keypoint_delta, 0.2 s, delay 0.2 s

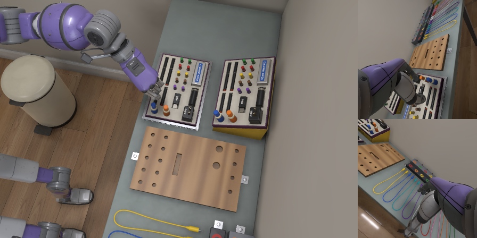R -215 785 -58, -10 99 0, 99 10 -7, 96, tips 15 -12 123, 21 106 124, 4 106 125, -13 107 122. L -90 824 426, 25 96 15, -60 4 80, 28, tips 15 -17 125, 15 -77 125, 7 -43 73, -10 -41 65. Base. Camera 914, -1 93 37, 100 2 0

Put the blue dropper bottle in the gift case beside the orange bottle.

R500500500 L505479586487501503492503507t500500500i500500500m500500501
